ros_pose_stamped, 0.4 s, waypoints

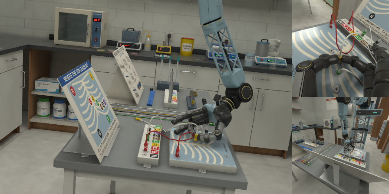R 507 -106 851, 71 46 -54, 61 -78 14, 3, tips 0 -15 159, 30 94 176, 0 11 162, -30 95 176. Camera 909 1137 1298, -15 -96 -24, -99 13 9
pose: {position: {x: 0.5066, y: -0.1059, z: 0.8505}, orientation: {x: -0.817, y: -0.318, z: -0.471, w: 0.097}}
gripper: {position: 0.0031}
thumb: {thumb_x: 0.0000, thumb_y: -0.0155, thumb_z: 0.1595}
index: {index_x: 0.0303, index_y: 0.0944, index_z: 0.1763}
middle: {middle_x: 0.0000, middle_y: 0.0109, middle_z: 0.1625}
ring: {ring_x: -0.0303, ring_y: 0.0947, ring_z: 0.1756}

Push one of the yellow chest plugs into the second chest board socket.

pose: {position: {x: 0.5075, y: -0.1093, z: 0.8429}, orientation: {x: -0.819, y: -0.315, z: -0.469, w: 0.100}}
gripper: {position: 0.0000}
thumb: {thumb_x: 0.0000, thumb_y: 0.0040, thumb_z: 0.1465}
index: {index_x: 0.0303, index_y: 0.0959, index_z: 0.1759}
middle: {middle_x: 0.0000, middle_y: -0.0175, middle_z: 0.1408}
ring: {ring_x: -0.0303, ring_y: 0.0942, ring_z: 0.1758}
